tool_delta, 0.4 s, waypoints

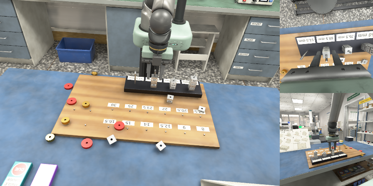R 82 492 683, 0 100 0, 100 0 -7, 38. Base. Camera 579, 3 65 76, 100 -5 0

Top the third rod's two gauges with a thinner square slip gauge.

R482500484497499514500 B500500500
